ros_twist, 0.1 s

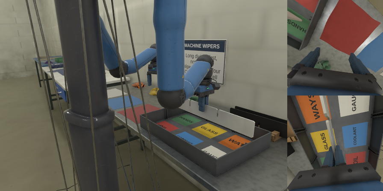R 385 -219 147, 1 0 -100, -92 38 -1, 9. L 561 159 186, 0 0 -100, 0 100 0, 94. Base. Camera -548 -556 512, 77 57 -29, 58 -81 -5

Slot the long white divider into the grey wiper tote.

right_twist: {linear: {x: -0.040, y: 0.050, z: -0.036}, angular: {x: 0.00, y: 0.00, z: 0.00}}
right_gripper: {position: 0.000}
left_twist: {linear: {x: 0.000, y: 0.000, z: 0.000}, angular: {x: 0.00, y: 0.00, z: 0.00}}
left_gripper: {position: 0.094}
cmd_vel: {linear: {x: 0.000, y: 0.000}, angular: {z: 0.00}}
